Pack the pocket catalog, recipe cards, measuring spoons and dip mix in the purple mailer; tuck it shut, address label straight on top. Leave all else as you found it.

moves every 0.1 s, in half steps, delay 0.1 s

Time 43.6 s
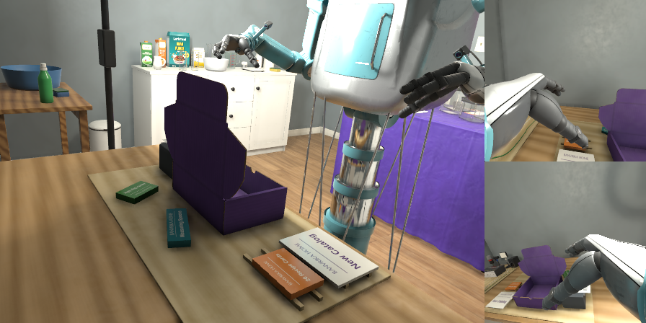C520 R499514519525548416412476460096t515488623i521606624m504606625e567520605 L571519396418556510539542582096t515512623i521394624m504394625e681504450

hold
B504503502
B515510507
B528519513
B536525517
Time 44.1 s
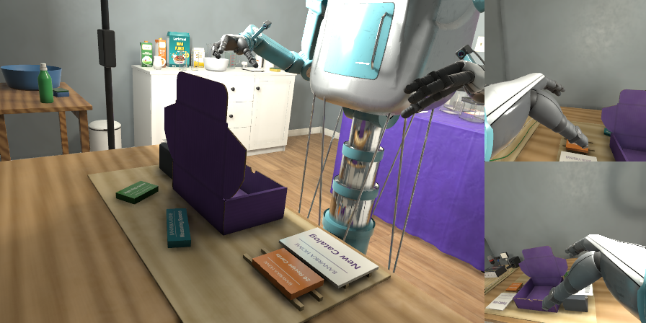C520 R498514514526548416412476459096t515488623i521606624m504606625e565520602 L571518392418556509538543582096t515512623i521394624m504394625e680504448

B536525517
B528519514
B514509507
hold
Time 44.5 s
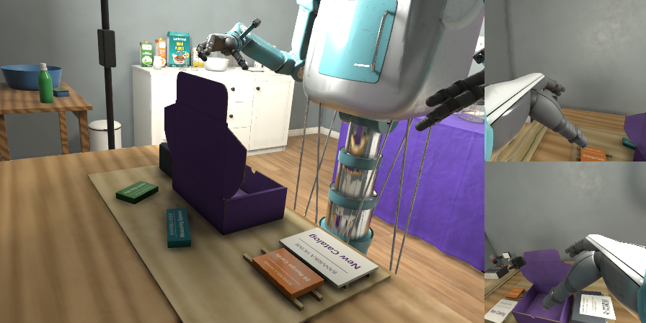C520 R491514492530548418414476455096t515488623i521606624m504606625e554520584 L570519374418556505534542584096t515512623i521394624m504394625e676504435

hold
hold
hold
hold
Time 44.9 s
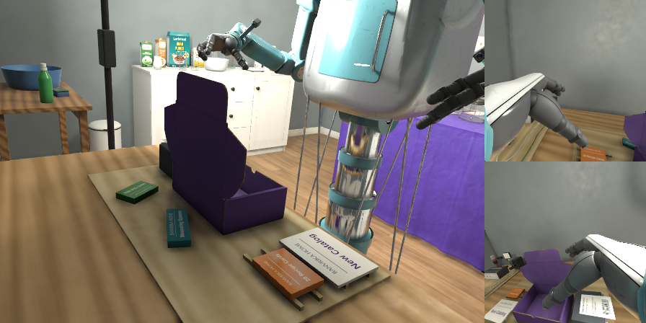C520 R491514493530548418414476455096t515488623i521606624m504606625e553520583 L570519375418556505534542584096t515512623i521394624m504394625e676504435

hold
hold
R500504500 L500506500
R499516498e493506515 L499516498e501510497
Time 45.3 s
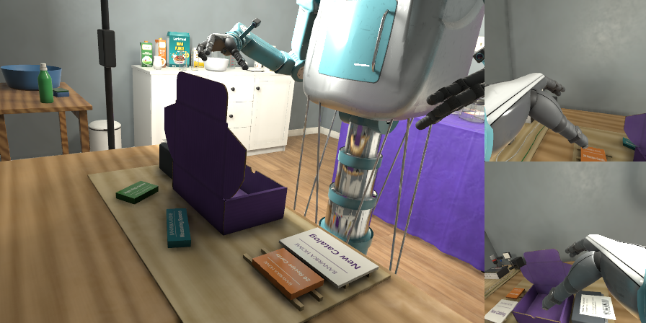C520 R491514493530548418414476455096t515488623i521606624m504606625e553520583 L570519375417556505534542584096t515512623i521394624m504394625e676504435

R500530500e487516524 L500528500e502522495
R500540500e487526524 L500540500e502532495
R500548500e492530518 L500548500e504532494
R500554500e493532515 L500556500e504530492
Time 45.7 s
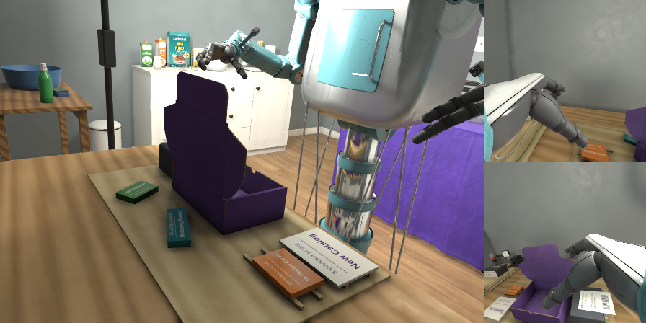C520 R491521493530548418414476455096t515488623i521606624m504606625e552523587 L570526375418556505534542584096t515512623i521394624m504394625e677508434

R500554500e494532513 L500554500e502532493
R500548500e493532511 L500546500e502532493
R500542500e493534509 L500542500e500532496
R500544500e495534508 L500546500e500532496
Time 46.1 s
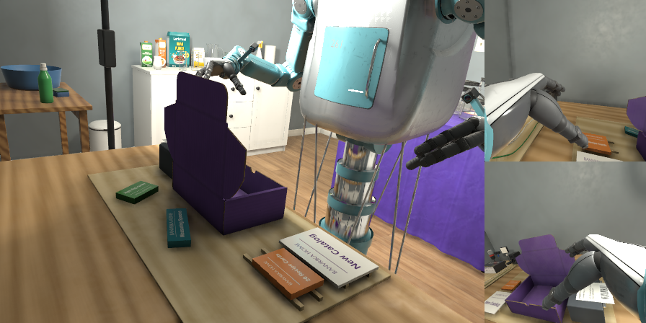C520 R491532493530548418414476455096t515488623i521606624m504606625e550530590 L570537375418556505534542584096t515512623i521394624m504394625e677514433

R498544501e495532508 L500546500e500532494
R500542500e495532508 L500542500e500530494
R500542500e495532508 L500542500e502528493
R500542500e495532508 L500542500e500528494
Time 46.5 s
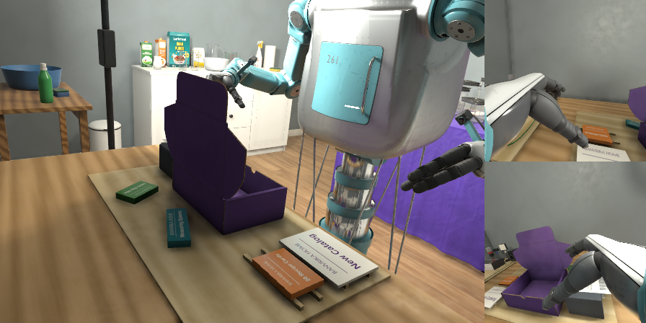C520 R491542493530548418414476455096t515488623i521606624m504606625e549537591 L570546375418556505534542584096t515512623i521394624m504394625e678521432

R500542500e493530509 L498542501e500528494
R500542500e493530509 L500540500e500526494
R500538500e493528509 L500536500e500526496
R500528500e492526512 L500528500e501524497
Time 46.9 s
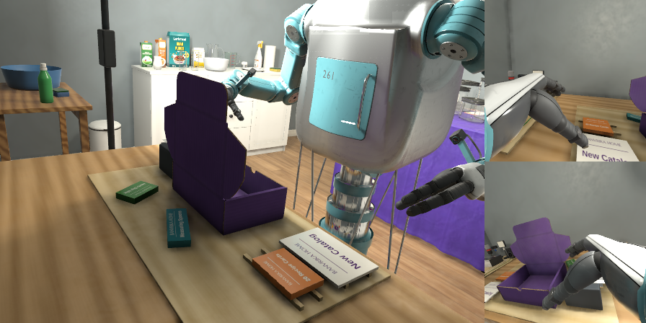C520 R491551493530548418414476455096t515488623i521606624m504606625e548544593 L570555375418556505534542584096t515512623i521394624m504394625e678527430

R500514500e490512512 L500516500e501514497
Re493500509
R503500501
hold
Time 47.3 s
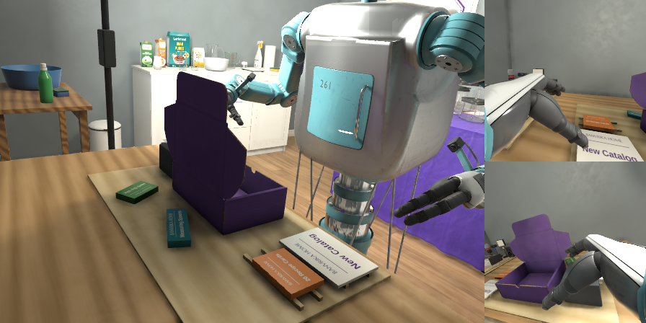C520 R491553493530548418414476455096t515488623i521606624m504606625e546547595 L570558375418556505534542584096t515512623i521394624m504394625e678530430

L500502500
hold
Lt500501500i500499500
L500500500t500506498i500493497m500496498
Lt500514493i500485492m500489494
Lt502519488i500481488m500483489
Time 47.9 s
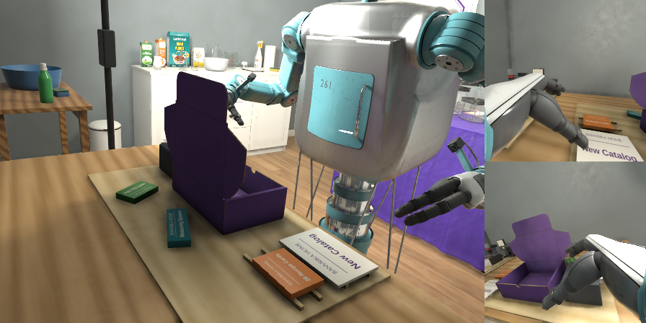C520 R491553493530548418414476455096t515488623i521606624m504606625e546546596 L570558375418556505534542584096t515514622i521393624m504393625e678530430

Lt503518487i500482487m500484488
Lt500511490i500489490
Lt502506494i500494493m500492493
Lt500502497
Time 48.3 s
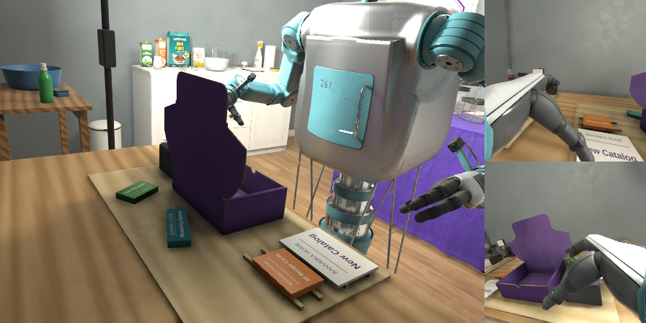C520 R491553493530548418414476455096t515488623i521606624m504606625e546546596 L570558375418556505534542584096t517535609i521373611m504375612e678530430

Lt498500499
R499496492500496506500t500505501i500495501m500495500 L483508500500504496500t497495505i500507506m500506506
R497486475500486517500t500510501i500490501m500489500 L449522502499514485500t498489509i500512510m500512510
R495480463501480525500t500511501i500488501m500488500 L423532501498524477500t500489509i500512510m500512510
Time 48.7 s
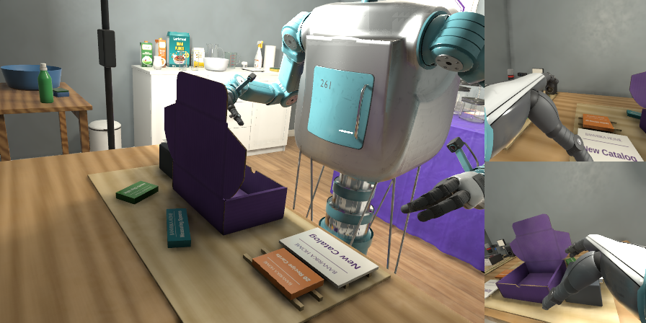C520 R491553493530548418415475454096t515489623i521604625m504605625e546547595 L569558375418557506535542584096t516535608i521372609m504371610e677531429

R493480464500478530500t500511500i500490500m500488500 L419532500498526473500t500490507i500513509m500513509
R497482469498478530500t500508501i500496501m500498500 L427528499498526473500t500494504i500514508m500513508
R497482475498478530500t500501500i500500499m500499500 L433524497498526473500t500495502i500514506m500513505
R496484478497478531500t500503500i500499500m500499500 L434522495498526473500t500496502i500514504m500513503
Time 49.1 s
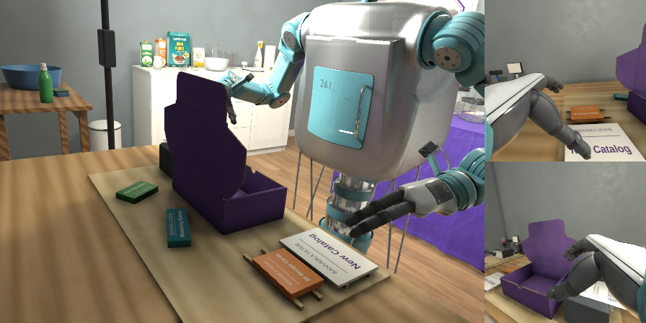C520 R490549486532555423430458442073t515503625i521591626m504592625e534548592 L553565375432571519557535575096t515522618i521389622m504388623e666540415

R496488482497478531500t500514500i500491500m500494500 L436522494498524473500t500495503i500510502m500512501
R495490487496478529500t500499500i500499500m500499500 L436522494498524473500t500492504i500506500m500506500
R496490489494478530500t500497500i500501500m500499500 L436522489498524473500t500491504i500503500m500504500
R495492491494476530500 L436524488497524474500t500488503
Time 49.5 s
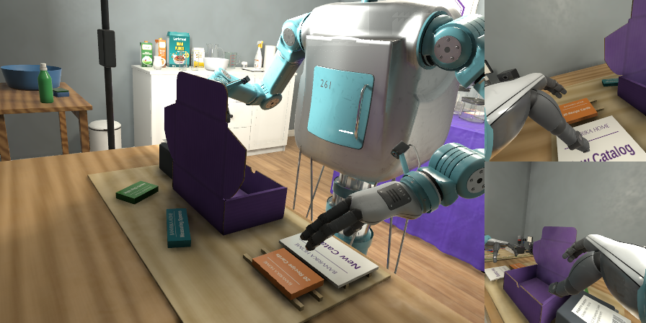C520 R489546482531560426452443433062t515510625i521586626m504589625e526549589 L540571375452583529575522562096t515516621i521404625m504403625e652537395

R495492493493476528500 L434528488497524474500t500489502
R494492496493478528500 L442522492498520477500t500497501i500503501m500502500
R494494496493478528500 L467508497t500492502i500508501m500505500
R495494498493476528500 L491500499t500499500i500499500m500499500
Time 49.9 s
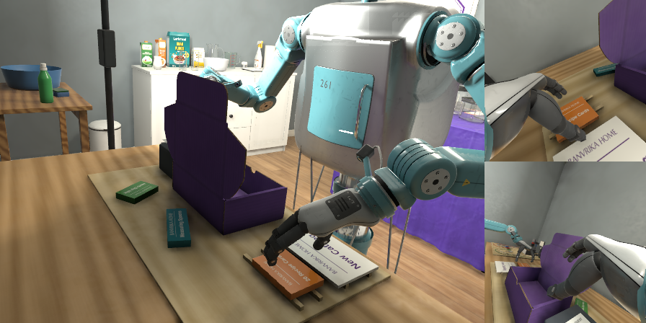C520 R488545480530563429477432430069t515505625i521589626m504589625e521551583 L528577372474590534587507548084t515504625i521405626m504404625e632538385

R495494498493476528500 L502498499498500501500t500491501i500503500m500502500
R493494498493476528500 Lt500484501i500508501m500504500
R491494499493476528500 Lt501479500i500514500m500507499
R491492499493476526500 Lt500507498i500493499m500497500
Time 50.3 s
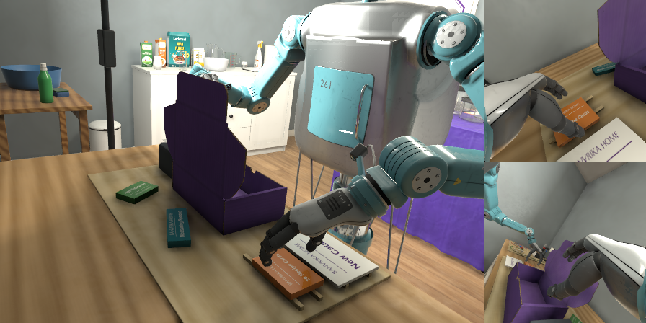C520 R487544480529566430504427432069t515505625i521589626m504589625e515552578 L527577372476591534588506547070t515495626i521411626m504408625e630538385

R491494499493476526500
R491494499493474526500 Li500489499
R491492499493474526500
R489492500493474526500
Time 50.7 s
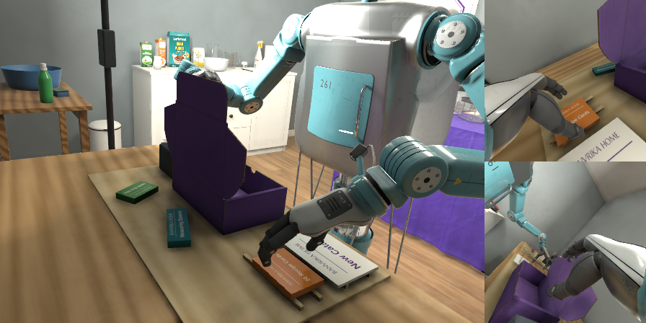C520 R485542480528567432531426440069t515505625i521589626m504589625e508551572 L527577372475591534588506547079t515500625i521406626m504405625e630538385

R489492500493474526500
R489492498494474525500
R488490496494474525500
R488488496494474525500
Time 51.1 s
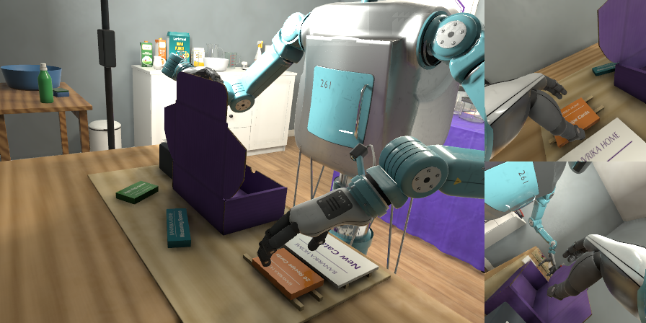C520 R483541480528569433555432452069t515505625i521589626m504589625e500549566 L527577372475591534588506547081t515501624i521405626m504405625e630538385

R487488494494474525500
R487488494494472525500
R486488492496472525500
R489488493497478520500
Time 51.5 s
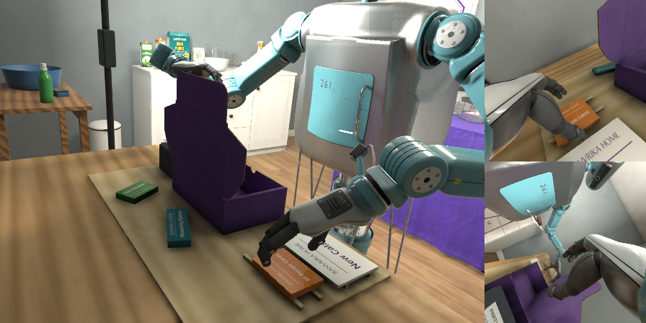C520 R480538479528571436575442469069t515505625i521589626m504589625e492544558 L527577372475591534588506547081t515501624i521405626m504405625e630538385

R494494496498490511500
hold
hold
L493520498
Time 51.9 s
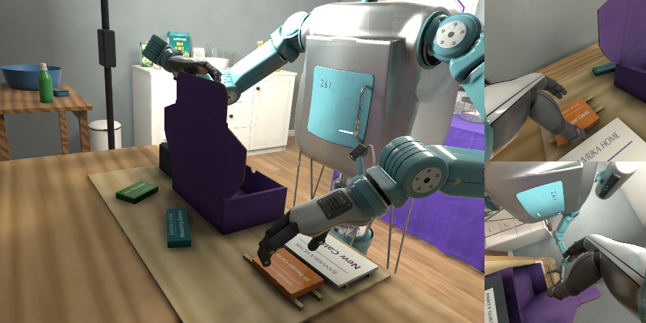C520 R479537478527573437583449477069t515505625i521589626m504589625e489541554 L527577372475591534588506547081t515501624i521405626m504405625e630538385

L489538498
L489542500500502500500
L496536500
L500522500
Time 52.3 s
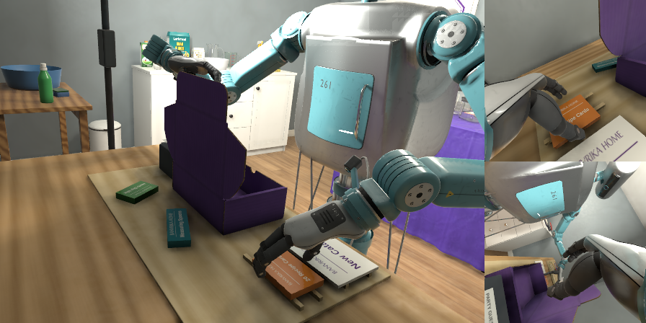C520 R478537478527573437583449477069t515505625i521589626m504589625e489542554 L525583372476591534588506547081t515501624i521405626m504405625e628541386

hold
hold
hold
Lt500494500i500505500m500505500
Lt500488500i500511500m500511500
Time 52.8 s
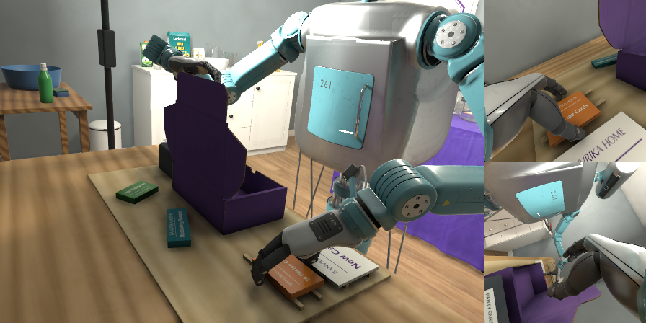C520 R479537478527573437583449477069t515505625i521589626m504589625e489541554 L525586372476591534588506547081t515501624i521405626m504405625e628542387

Lt500488500i500511500m500512500
Lt500493500i500505500m500507500
Lt500493500m500499499
Lt501484500i500508500m500501499
Lt501478499i500513500m500504499
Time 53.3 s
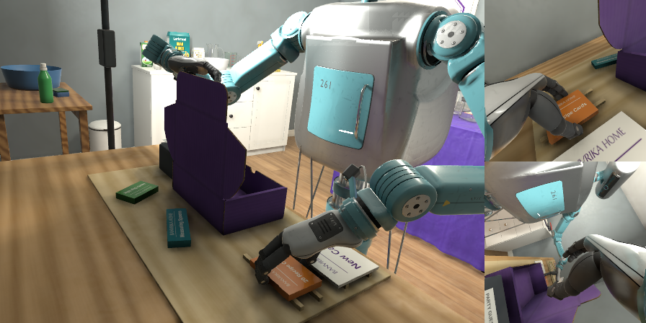C520 R479537478527573437583449477069t515505625i521589626m504589625e489542554 L525586372476591534588506547067t515494624i521412625m504413625e628542387

hold
Lt502478498i499516499m500508499
hold
L500496500
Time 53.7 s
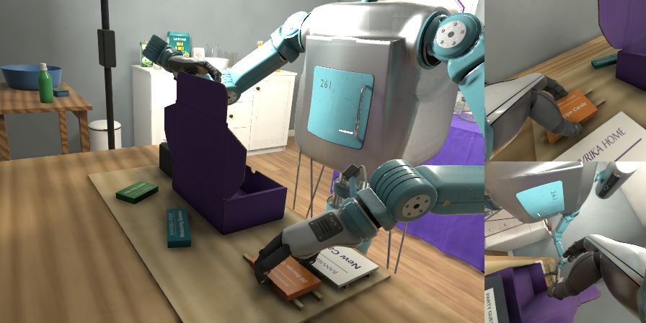C520 R479537478527573437583449477069t515505625i521589626m504589625e489542554 L525586372476591534588506547065t515493625i521412625m504413625e628542387

L500488500
L499478498
L499468498
L500470500
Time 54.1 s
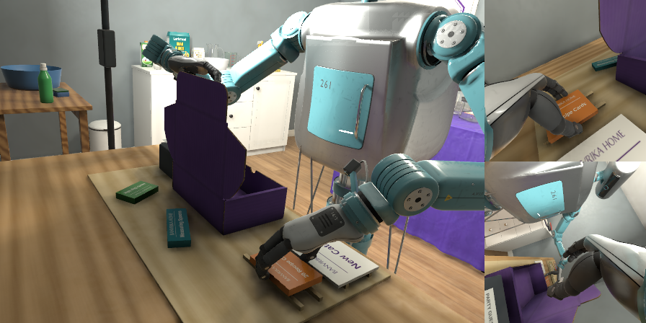C520 R479537478527573437583449477069t515505625i521589626m504589625e489542554 L525582372476591534588506547065t515493625i521412625m504413625e628541387

L500484500
L500496500
hold
hold
L509482535500502500500
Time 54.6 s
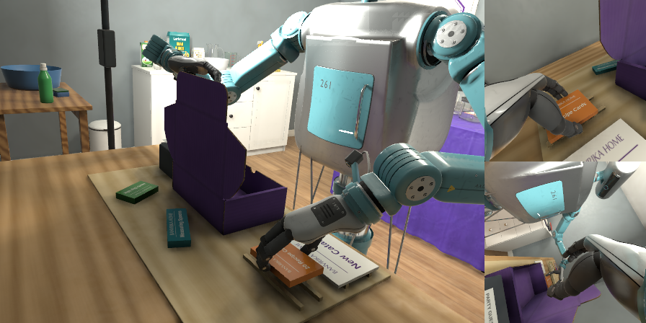C520 R479537478527573437583449477069t515505625i521589626m504589625e489542554 L525579372476591534588506547065t515493625i521412625m504413625e628540386

L513464570498504501500
L505454588
L489454591
R500500500 L475460593
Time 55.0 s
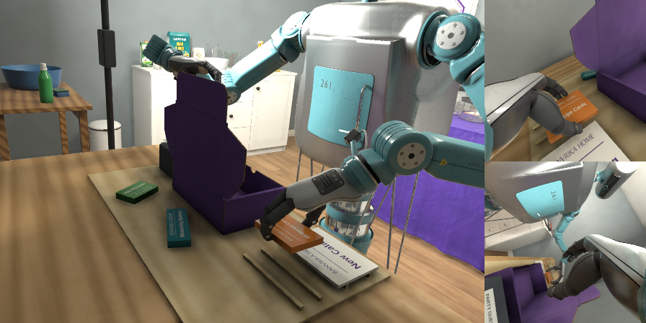C520 R479537478527573437583449477069t515505625i521589626m504589625e489541554 L526572386476591533589507545065t515493625i521412625m504414625e632539386

L466464593500502500500
L462468593
L460476594
L456488593502500499500
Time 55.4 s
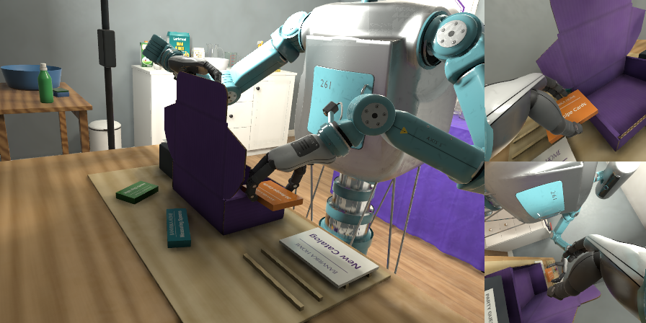C520 R479537478527573437583449477069t515505625i521589626m504589625e489542555 L519565406476591533589507545065t515493625i521412625m504414625e623545390

L451500593
L448514590
L448528583
L449546574502498499500
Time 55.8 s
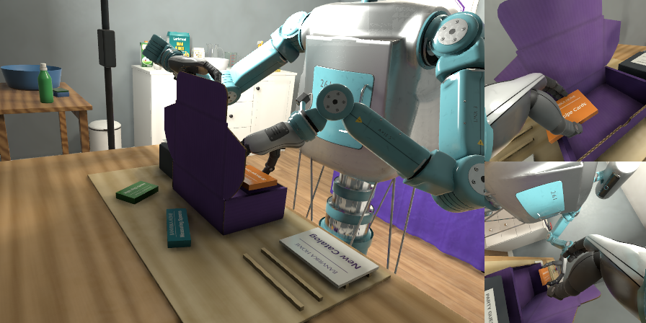C520 R479537478527573437583449477069t515505625i521589626m504589625e489541555 L508566425476591534589506545065t515493625i521412625m504414625e607553398

L452556567
L463562550501498502500
L475562531
L488558513
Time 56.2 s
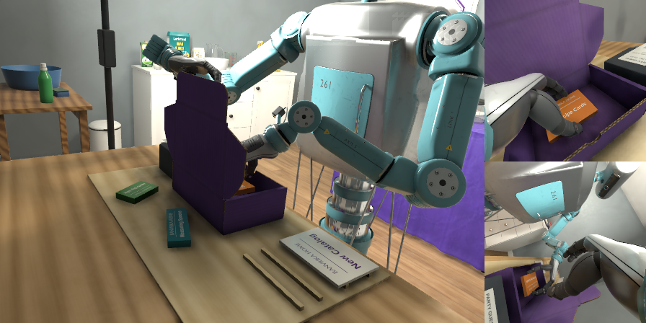C520 R479537478527573437583449477069t515505625i521589626m504589625e489541555 L499578438476591534589506546065t515493625i521412625m504414625e599559410

L497550503
L502530499
hold
hold
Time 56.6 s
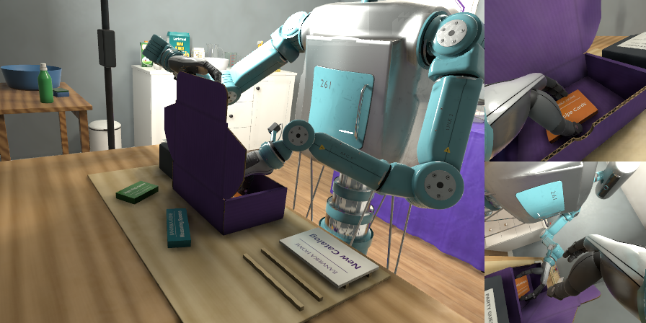C520 R479537478527573437583449477069t515505625i521589626m504589625e489542555 L498586439475591534589507546065t515493625i521412625m504414625e601561414

L500502500
Lt500484499i500512500m500505500
L500500500t500494500i500504500m500502500
L500498500t500501500i500499500m500499500
L500496500t500501500i500499500m500499500
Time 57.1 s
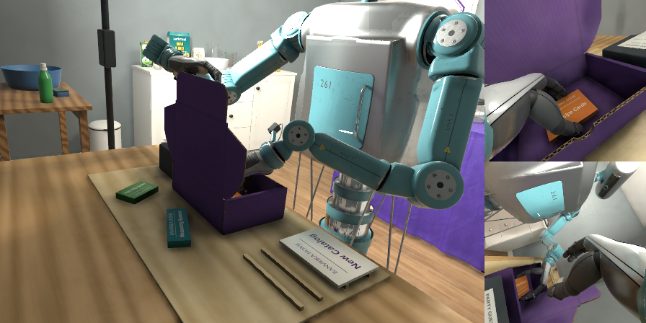C520 R479537478527573437583449477069t515505625i521589626m504589625e489542555 L498586439476591534589506546066t515493625i521411625m504413625e601561414

L500488500t500501500i500498500m500498500
L500462500t500502500i500498500m500498500
L499434498t500506500i500495500m500494500e479488482
L506416487t500511500i500490500m500489500e476482470
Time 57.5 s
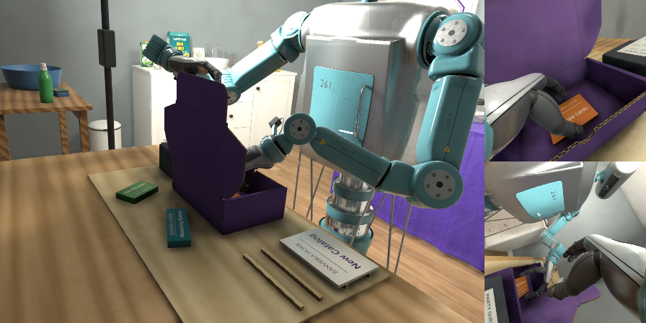C520 R479537478527573437583449477069t515505625i521589626m504589625e489542555 L498581439475591534588507546071t515496625i521409625m504411625e600561413

L515408477498502501500t500514499i500487499m500485500
L522404468496504501500t500516496i500485496m500483498
L527406462494504502500t500513495i500489495m500487496
L537414455494504502500i500494497
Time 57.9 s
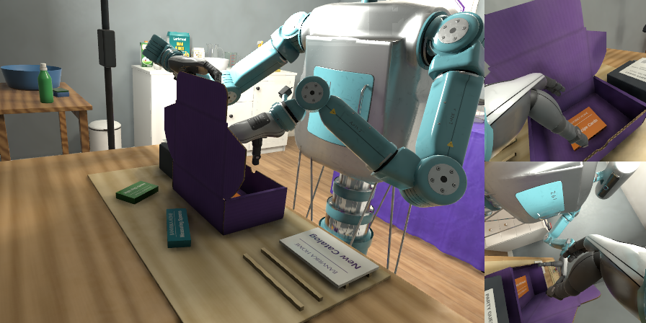C520 R479537478527573437583449477069t515505625i521589626m504589625e489542554 L502561433475591533589509545096t515513623i521393623m504392624e596556406

L546428447494504502500t500503498
L560464442490504502500t502501500
L569502438489502498500t502500500
L568538443488500496500
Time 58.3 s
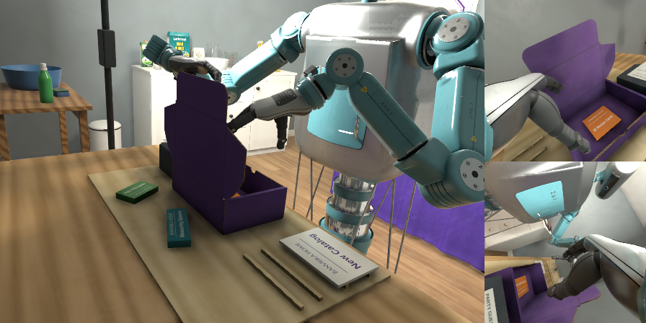C520 R479537478527573437583449477069t515505625i521589626m504589625e489542555 L513550422474593528590513542096t516518620i521388621m504387622e600551396

L563562451490500495500t498500500
L557576458489498493500
L555582458488496492500
L552582455488494490500
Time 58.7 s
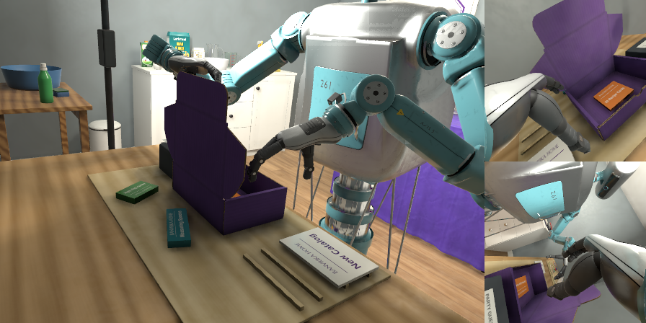C520 R479537478527573437583449477069t515505625i521589626m504589625e489542555 L526563411478595520590512542096t515518620i521389621m504387622e622549393

L553578453487490488500
L555568448486486484500e553478500
L555558441485484482500
L552532434483482478500
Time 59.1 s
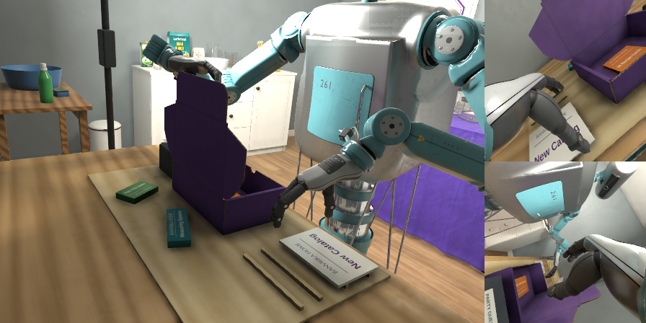C520 R479537478527573437583449477069t515505625i521589626m504589625e489542555 L538579400486599509588508548096t515518620i521389621m504387622e636546394

L548508433483480478500
L529496457489486487500
L512498485
hold
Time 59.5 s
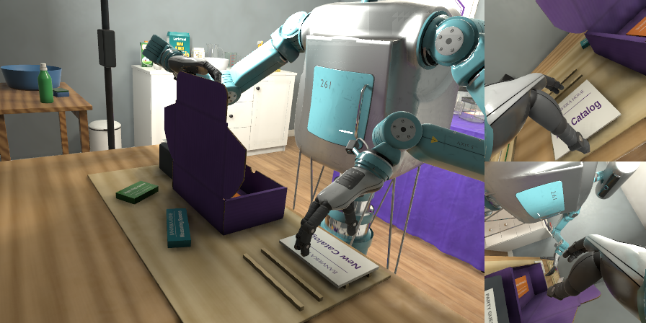C520 R479537478527573437583449477069t515505625i521589626m504589625e489542555 L547581389497600499582503557096t515518620i521389621m504387622e641541392

hold
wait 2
L500514500
L500530500
L500538500
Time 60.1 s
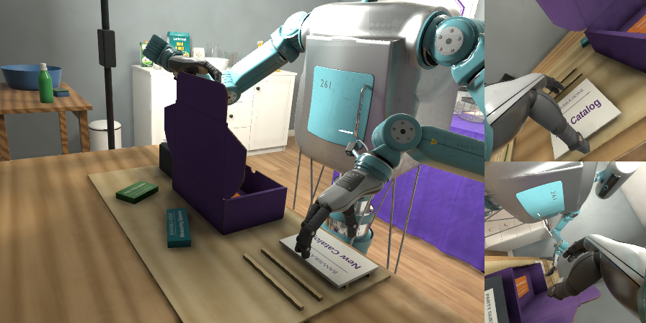C520 R479537478527573437583449477069t515505625i521589626m504589625e489541555 L547583389497600499582503557096t515518620i521389621m504387622e641542392

L500534500
L500520500
hold
hold
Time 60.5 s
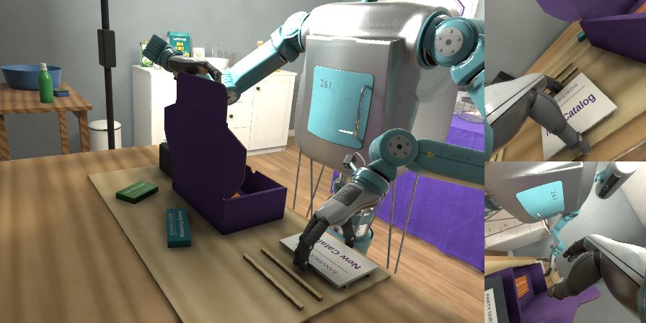C520 R479537478527573437583449477069t515505625i521589626m504589625e489542555 L547588389497600499582503557096t515518620i521389621m504387622e641544394

Lt500500499
Lt500496502i500503502m500503502
Lt500490504i500508504m500508504
Lt500488504i500513504m500512503
Lt500486503i500513503m500512502
Lt500499500i500499499m500511500
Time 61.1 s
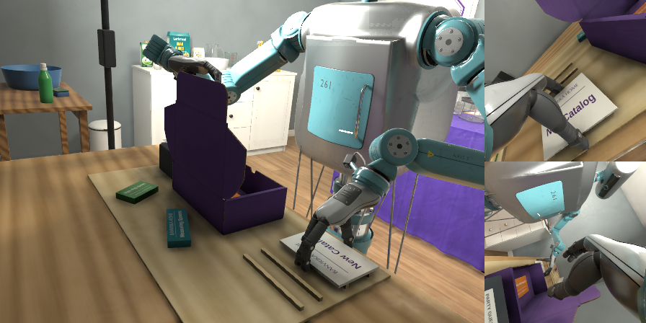C520 R479537478527573437583449477069t515505625i521589626m504589625e489541555 L547588389497600499582503557096t515514622i521394624m504394625e641543394

L502504499499498498500t500497501i500499500m500503500
Lt500492503i499502501m500503501
Lt500490503
L500502500500500500500t500492503
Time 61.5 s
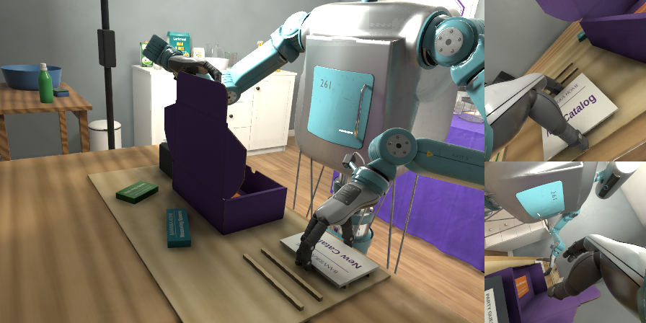C520 R479537478527573437583449477069t515505625i521589626m504589625e489541555 L547588389497600498582503557096t515514622i521395624m504397624e641544394

Lm500504501
Li500503501
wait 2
L500500500
L500498500
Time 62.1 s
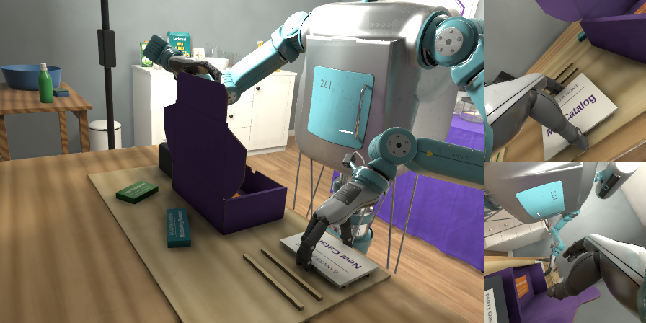C520 R479537478527573437583449477069t515505625i521589626m504589625e489542555 L547588389498600498582503557096t515514622i521394624m504396625e641544394

L500490500
L500480500
L499470498
L499468498
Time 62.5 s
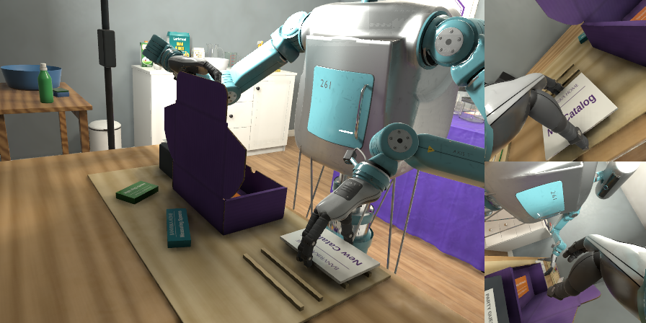C520 R479537478527573437583449477069t515505625i521589626m504589625e489542555 L547585389498600498582503557096t515514622i521394624m504396625e641543394

L500476500
hold
hold
hold
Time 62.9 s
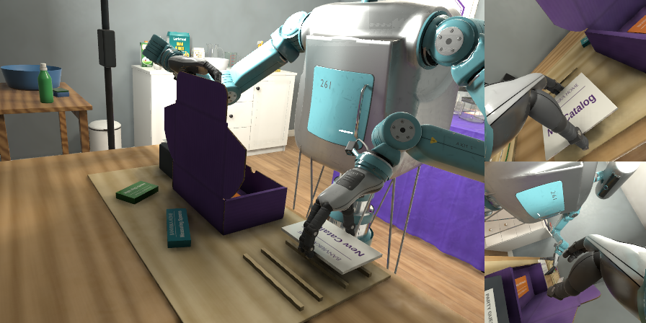C520 R479537478527573437583449477069t515505625i521589626m504589625e489541555 L547581389497600498582503557096t515514622i521394624m504396625e641542392

L491470503
L478440510
L457426522499500503500
L440432535499502503500
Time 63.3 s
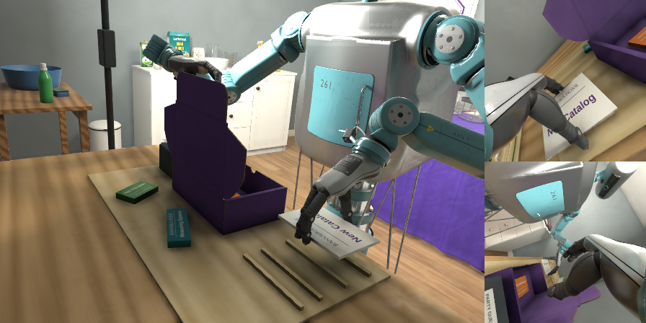C520 R479537478527573437583449477069t515505625i521589626m504589625e489541555 L544573390497600498582503557096t515514622i521394624m504396625e637542391

L431448551499502503500
L430466564
L432484574498500501500
L432494581499500503500e398524536
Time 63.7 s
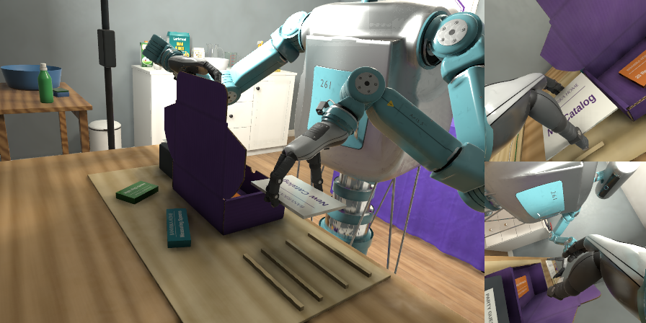C520 R479537478527573437583449477069t515505625i521589626m504589625e489541555 L529564402496600497582505557096t515514622i521394624m504396625e616549393

L431500585499500503500i501504501m500505500
L433500584499502503500
L434500580
L433502574
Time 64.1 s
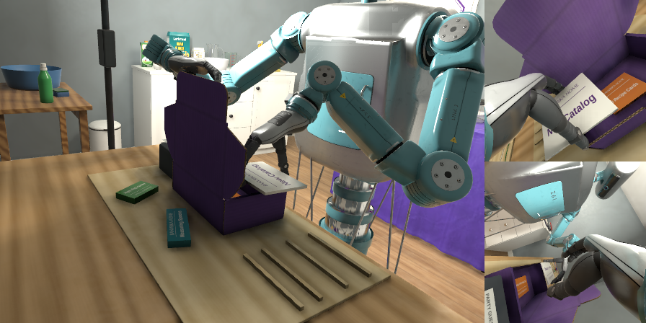C520 R479537478527573437583449477069t515505625i521589626m504589625e489542554 L515564419494600496582507556096t515514622i522395624m504396625e595553402

L433504567
L437508561
L452518548
L466532536e481500524
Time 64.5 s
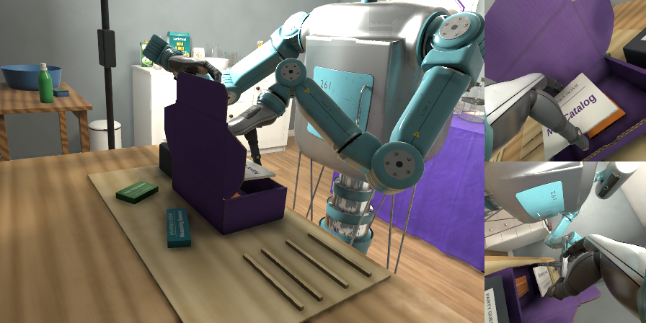C520 R479537478527573437583449477069t515505625i521589626m504589625e489542554 L501565433495600496583507556096t515514622i522395624m504396625e580553413

L481544524e500506513
L490550514e512510510
L496554508e520514508
L501554502e520512503
